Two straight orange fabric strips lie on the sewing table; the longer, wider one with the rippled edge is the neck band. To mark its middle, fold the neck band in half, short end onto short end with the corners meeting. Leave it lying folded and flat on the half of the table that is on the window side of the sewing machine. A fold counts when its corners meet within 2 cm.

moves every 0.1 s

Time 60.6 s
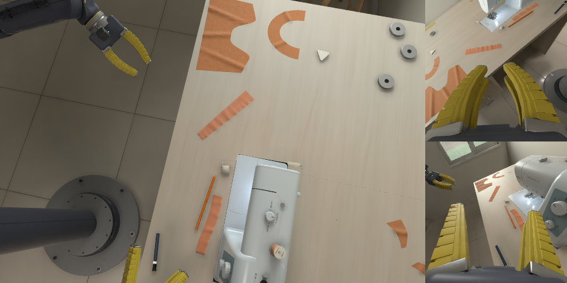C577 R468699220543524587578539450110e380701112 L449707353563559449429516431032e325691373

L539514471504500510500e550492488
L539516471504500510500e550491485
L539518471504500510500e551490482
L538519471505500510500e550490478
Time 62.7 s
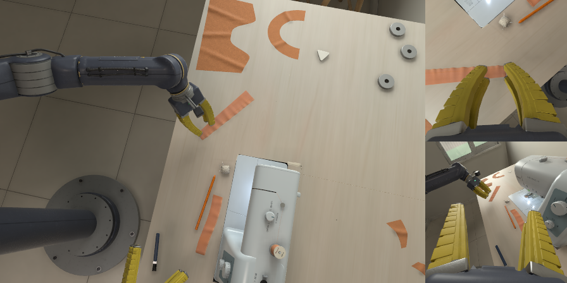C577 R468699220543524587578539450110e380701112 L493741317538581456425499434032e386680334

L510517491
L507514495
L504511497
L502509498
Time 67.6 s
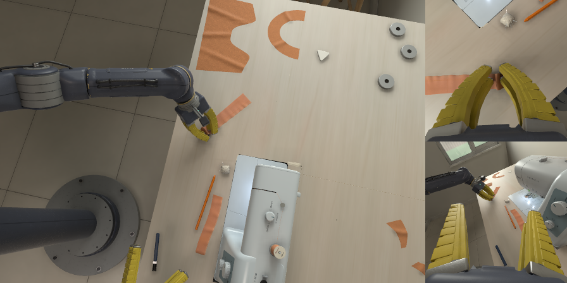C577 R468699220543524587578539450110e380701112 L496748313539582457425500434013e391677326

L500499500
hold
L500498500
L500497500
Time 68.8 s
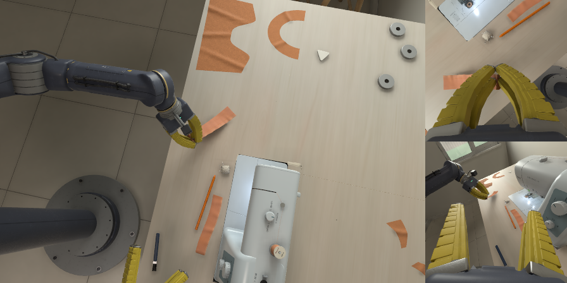C577 R468699220543524587578539450110e380701112 L484733302539582458426501433001e375688341

L478486481
L484490485e490518492
L491495492e494521482
L497498496e498514484
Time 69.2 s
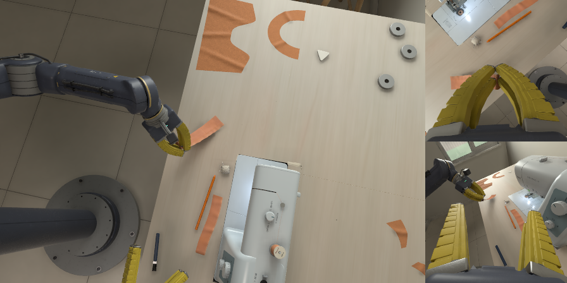C577 R468699220543524587578539450110e380701112 L476728296539582457425501434001e370694340

Le500506492
hold
hold
hold
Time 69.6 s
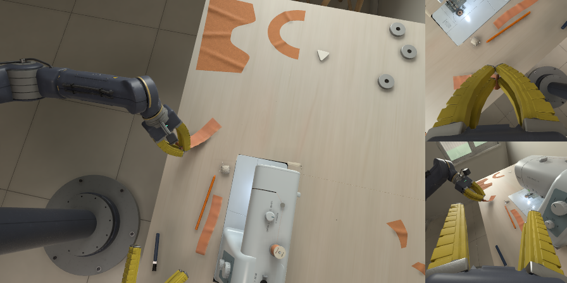C577 R468699220543524587578539450110e380701112 L476728296539582457425500434001e370695338

hold
hold
hold
hold
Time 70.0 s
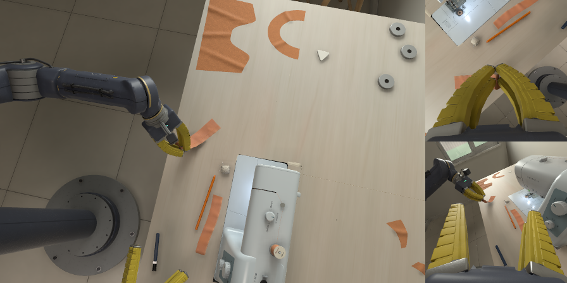C577 R468699220543524587578539450110e380701112 L476728296539582457425500434001e370695338

hold
hold
hold
hold
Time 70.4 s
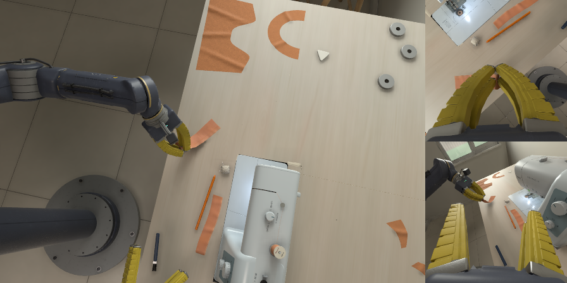C577 R468699220543524587578539450110e380701112 L476728296539582457425500434001e370695338

hold
hold
hold
hold
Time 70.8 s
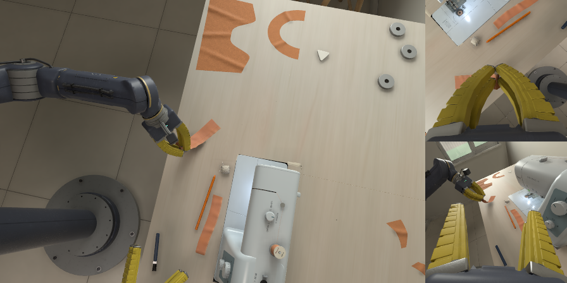C577 R468699220543524587578539450110e380701112 L476728296539582457425500434001e370695338

hold
hold
hold
hold
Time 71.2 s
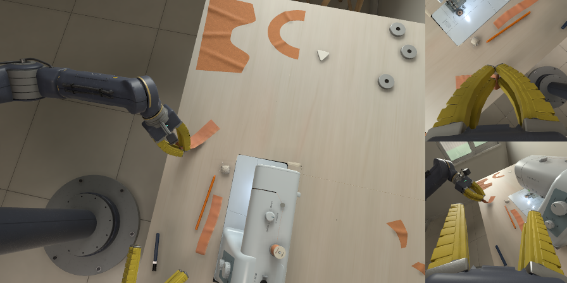C577 R468699220543524587578539450110e380701112 L476728296539582457425500434001e370695338

hold
hold
hold
hold
hold
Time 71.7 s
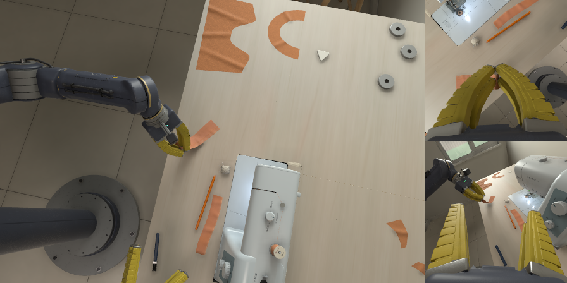C577 R468699220543524587578539450110e380701112 L476728296539582457425500434001e370695338

hold
hold
hold
hold
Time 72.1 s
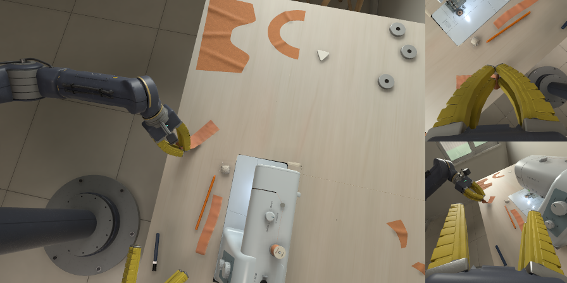C577 R468699220543524587578539450110e380701112 L476728296539582457425500434001e370695338

hold
hold
hold
hold
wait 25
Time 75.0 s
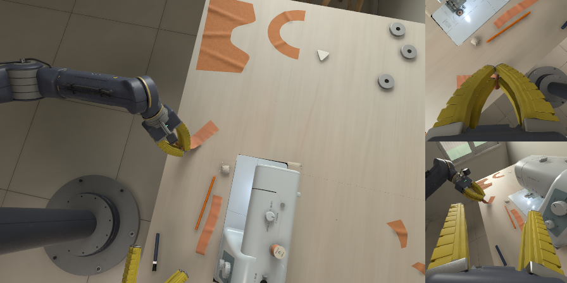C577 R468699220543524587578539450110e380701112 L476728296539582457425500434001e370695338

hold
hold
hold
hold
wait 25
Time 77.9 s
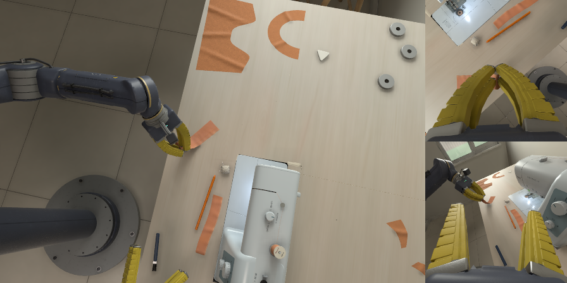C577 R468699220543524587578539450110e380701112 L476728296539582457425500434000e370695338

hold
hold
hold
hold
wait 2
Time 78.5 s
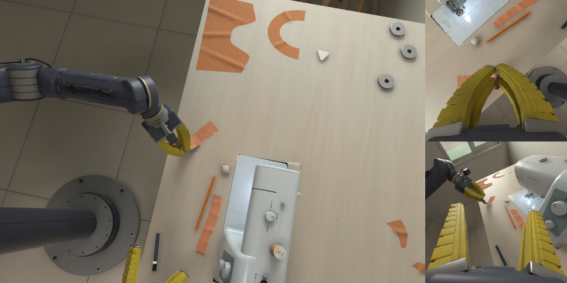C577 R468699220543524587578539450110e380701112 L476728296539582457425500434000e370695338

hold
hold
hold
hold
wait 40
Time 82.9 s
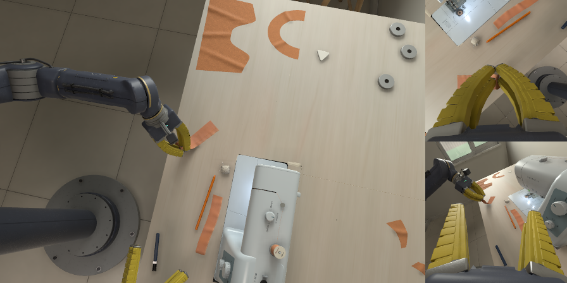C577 R468699220543524587578539450110e380701112 L476728296539582457425500434000e370695338

L504500504
L509501509
L516503514
L521507517
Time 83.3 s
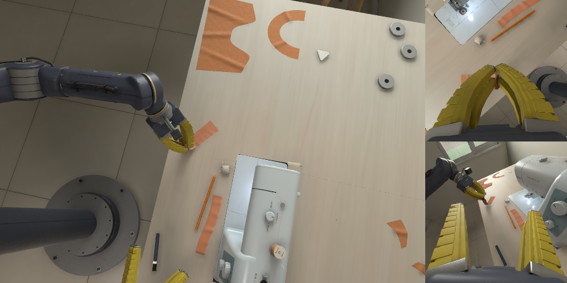C577 R468699220543524587578539450110e380701112 L480729299538582457425500434000e373693337

L524513519
L524519521
L521524519
L518525516
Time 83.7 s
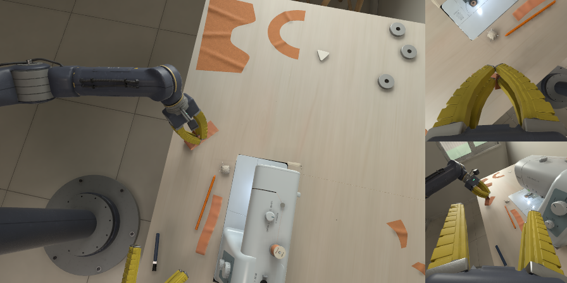C577 R468699220543524587578539450110e380701112 L490736307538581456425499434000e381687332

L513522512501500500500
L509517508
L505509504501500499500
hold
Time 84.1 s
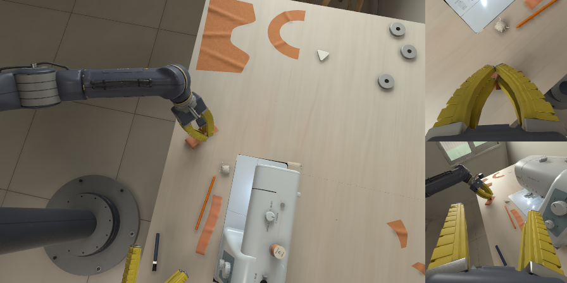C577 R468699220543524587578539450110e380701112 L494743311538581456424500435000e387683328

L500502500
L500501500
hold
hold
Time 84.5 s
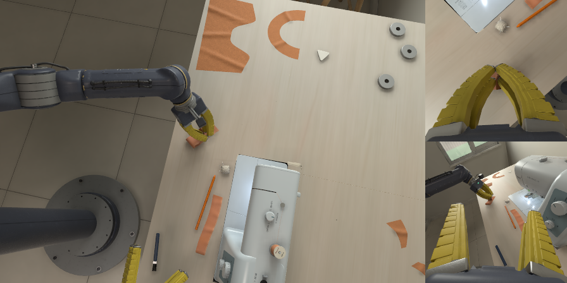C577 R468699220543524587578539450110e380701112 L494744311538582456424500434000e387683328

hold
hold
hold
hold
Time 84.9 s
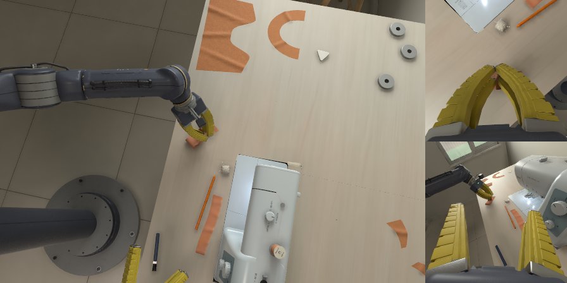C577 R468699220543524587578539450110e380701112 L494744311538582457425500434000e387683328

hold
hold
hold
hold
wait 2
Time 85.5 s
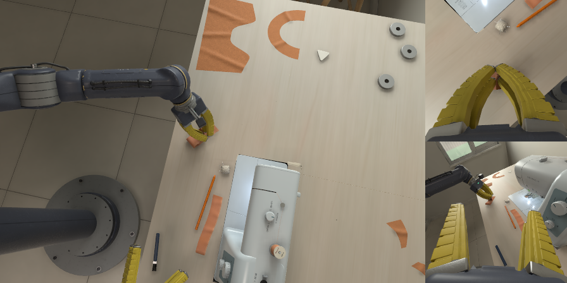C577 R468699220543524587578539450110e380701112 L494744311538582457425500434000e387683328

hold
hold
hold
hold
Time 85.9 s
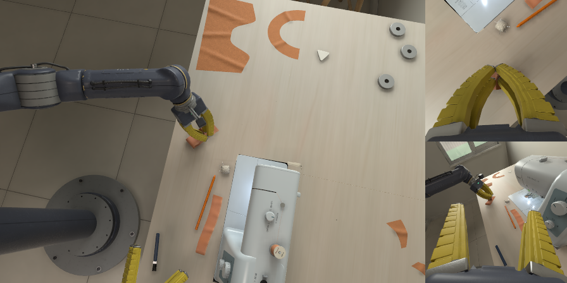C577 R468699220543524587578539450110e380701112 L494744311538582457425500434000e387683328

hold
hold
hold
hold
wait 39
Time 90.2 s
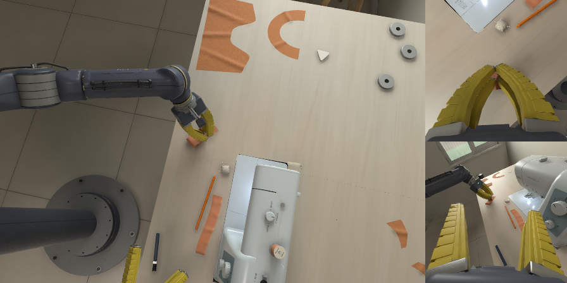C577 R468699220543524587578539450110e380701112 L494744311538582457425500434000e387683328

hold
hold
hold
hold
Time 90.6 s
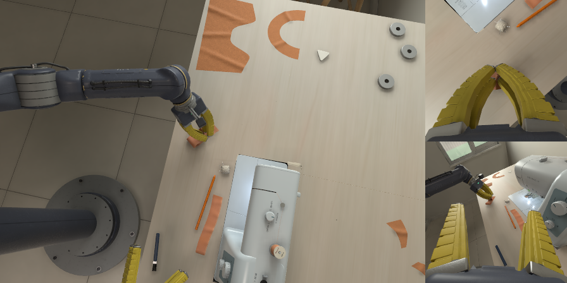C577 R468699220543524587578539450110e380701112 L494744311538582457425500434000e387683328

hold
hold
hold
hold
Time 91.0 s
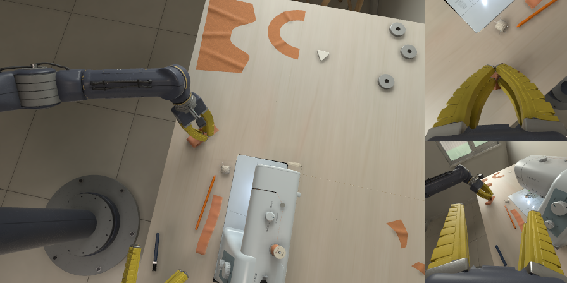C577 R468699220543524587578539450110e380701112 L494744311538582457425500434000e387683328

hold
hold
hold
hold
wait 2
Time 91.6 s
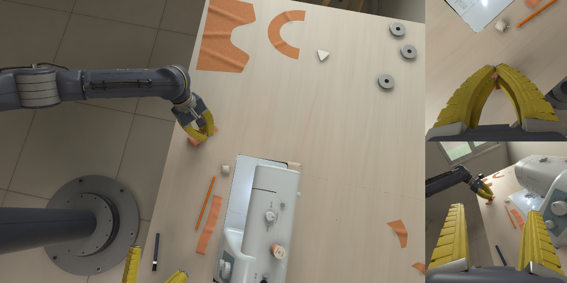C577 R468699220543524587578539450110e380701112 L494744311538582457425500434000e387683328

hold
hold
hold
hold
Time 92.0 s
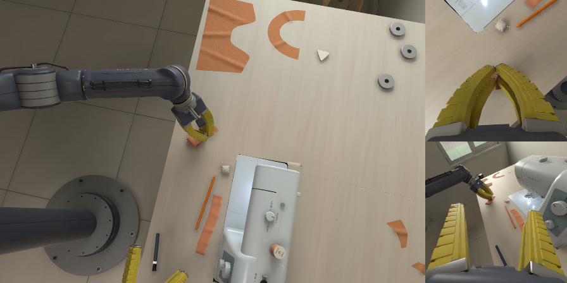C577 R468699220543524587578539450110e380701112 L494744311538582457425500434000e387683328

hold
hold
hold
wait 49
L498495498
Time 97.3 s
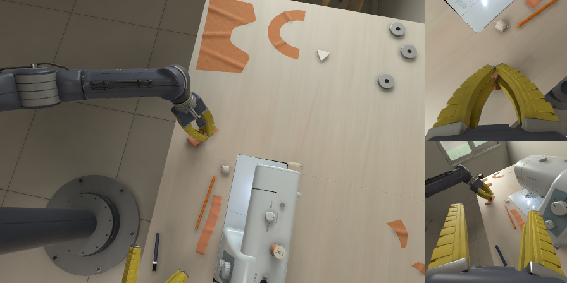C577 R468699220543524587578539450110e380701112 L494744311538582457425500434000e387683328

L495490495
L489484491
L484480487
L479481482
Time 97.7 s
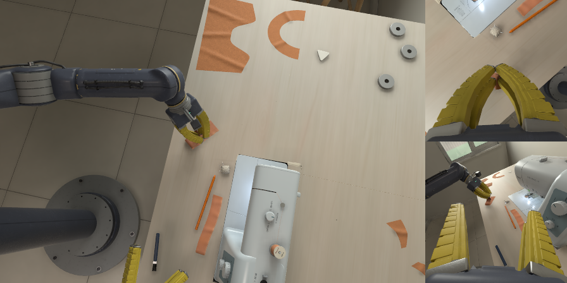C577 R468699220543524587578539450110e380701112 L490737307538582457425501434000e381688332

L475485479
L474490479
L476494480
L481498483
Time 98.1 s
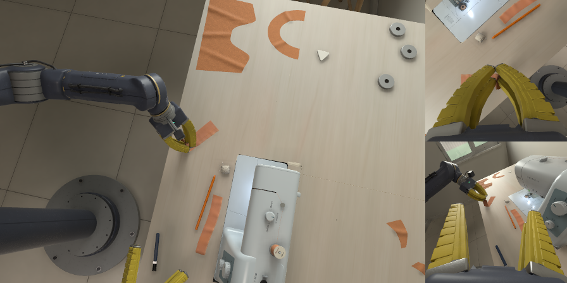C577 R468699220543524587578539450110e380701112 L479733298539582457425501434000e372695336

L488500490
L497499498
L507496505
L515495511
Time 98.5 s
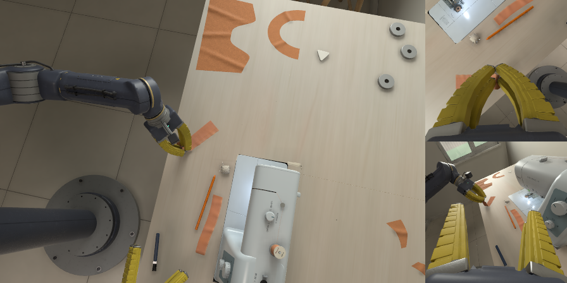C577 R468699220543524587578539450110e380701112 L478732297538582457425501434000e371696337

L520498516
L522506520
L522515520
L520522517500500500500
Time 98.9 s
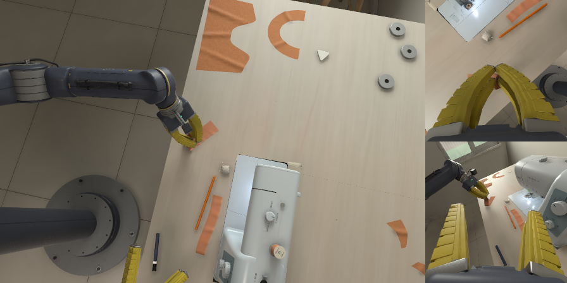C577 R468699220543524587578539450110e380701112 L486734305538581456424500435000e378690334

L517524514
L512521510
L508516507
L504509504
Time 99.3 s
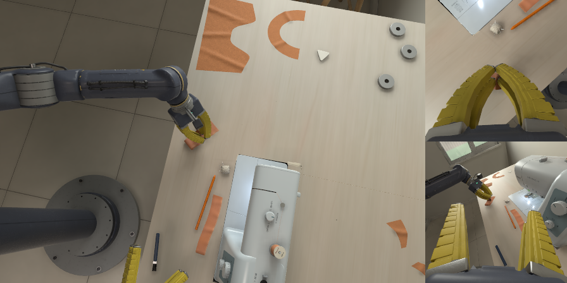C577 R468699220543524587578539450110e380701112 L492743309537581455424499435000e384686329

L501504501
L500501501
hold
hold
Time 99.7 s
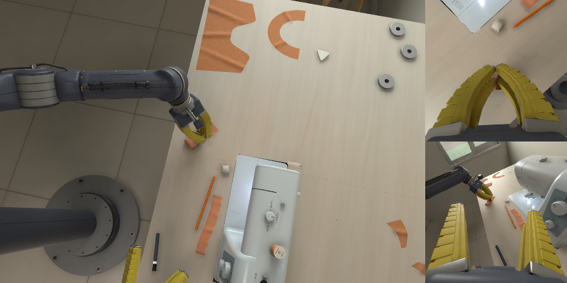C577 R468699220543524587578539450110e380701112 L492744310538582456424500435000e385685328

hold
hold
hold
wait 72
L502500501
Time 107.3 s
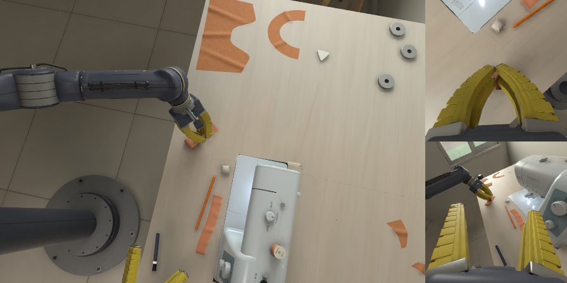C577 R468699220543524587578539450110e380701112 L492744310538582456424500435000e385686328

L504500503
hold
L502500501
hold
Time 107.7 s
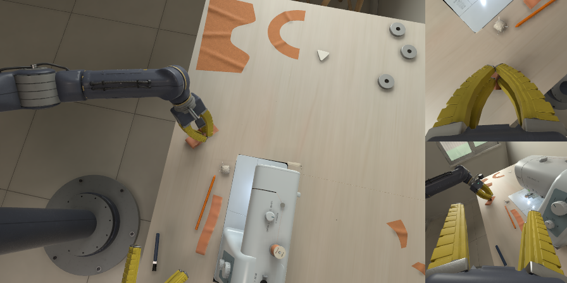C577 R468699220543524587578539450110e380701112 L494744311538582456424500435000e386684328

hold
hold
L500500500
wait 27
L500500500500500500520
hold
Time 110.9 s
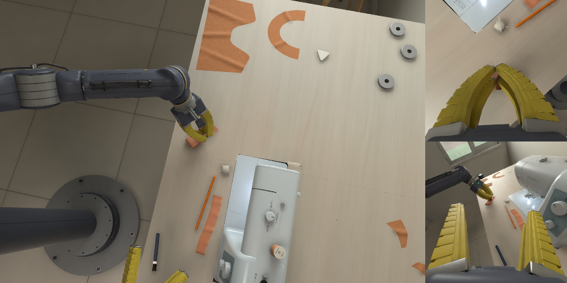C577 R468699220543524587578539450110e380701112 L494744311538582456424500435000e386684327

hold
hold
hold
hold
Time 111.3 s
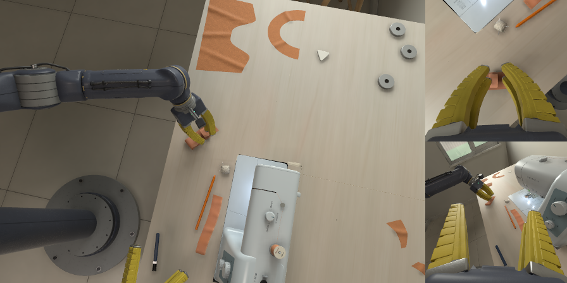C577 R468699220543524587578539450110e380701112 L494744311538582456424500435023e386684327

L500499500
L499494500
L497489498501500499500
L493487493502500498500
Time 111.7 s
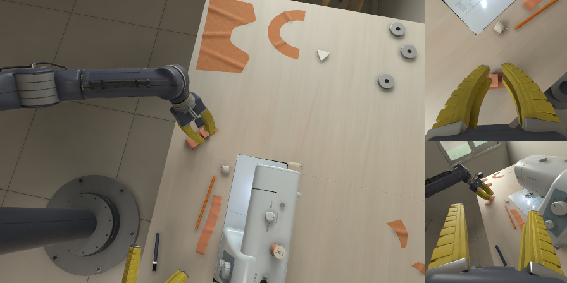C577 R468699220543524587578539450110e380701112 L493741310538582457424501435023e385685329

L489489489
L488500487501500498500
L490512489
L494518492
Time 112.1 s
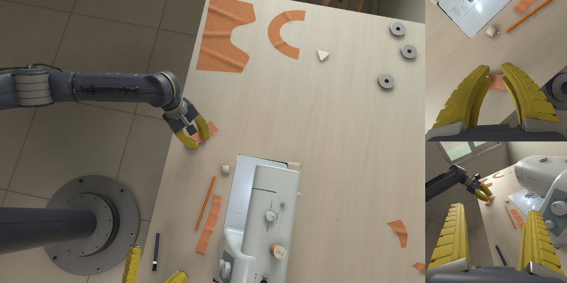C577 R468699220543524587578539450110e380701112 L489741305541582459425504434023e378692331

L498518497500500500500
L500515499
L500511499
L501506500
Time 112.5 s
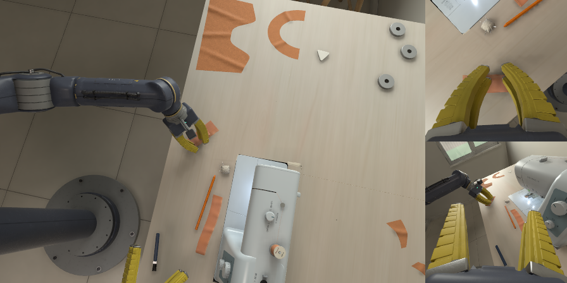C577 R468699220543524587578539450110e380701112 L488747304540582459425504434023e378693329

hold
hold
L499501500
hold
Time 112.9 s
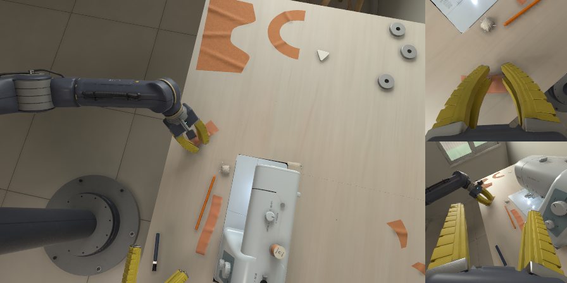C577 R468699220543524587578539450110e380701112 L488748304540582459425504434022e378693328

hold
hold
L500496500
L499491499
L497488497
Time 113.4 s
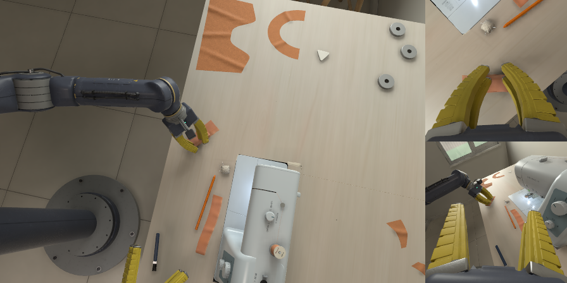C577 R468699220543524587578539450110e380701112 L488746304541582459425504434023e378693329

L496489495
L497493497
L498497499
L499500500
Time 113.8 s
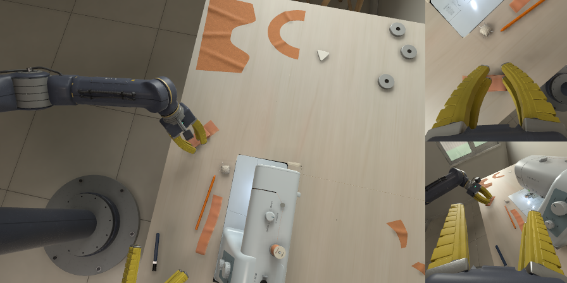C577 R468699220543524587578539450110e380701112 L486743303541582459425504434023e376694331

hold
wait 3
L500502500500500500490
L501505501
L501509501
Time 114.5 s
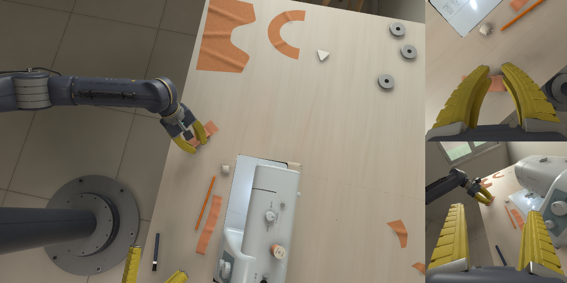C577 R468699220543524587578539450110e380701112 L487744303540582459425504434022e376694330

L501511501500500499500
L501509501
L501507501
L501504500501500500500
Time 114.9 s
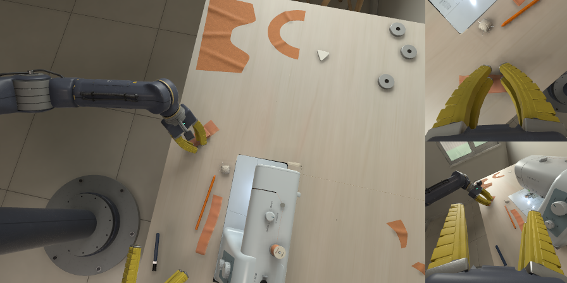C577 R468699220543524587578539450110e380701112 L487748304541581459425505434015e377695329

L500501499
hold
hold
L503499502502500497532
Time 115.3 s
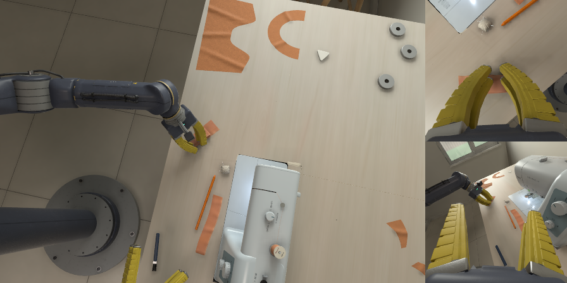C577 R468699220543524587578539450110e380701112 L487748304541582459425505435015e377695329

L506498505504500495500
L506497506505500494500
L506497505504500495500
L503498503503500497500
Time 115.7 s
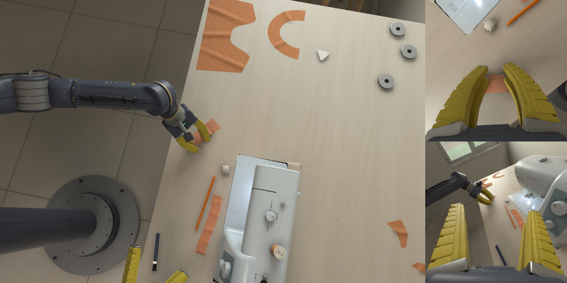C577 R468699220543524587578539450110e380701112 L490747306547581464425515435036e376696329

hold
hold
hold
hold
hold
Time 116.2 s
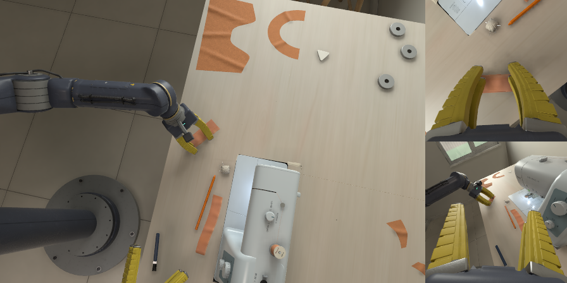C577 R468699220543524587578539450110e380701112 L490747306548581465425516436048e375696329

L505502504497500503532
L509503508495500505500
L511502509495500506500
L509502507495500506500
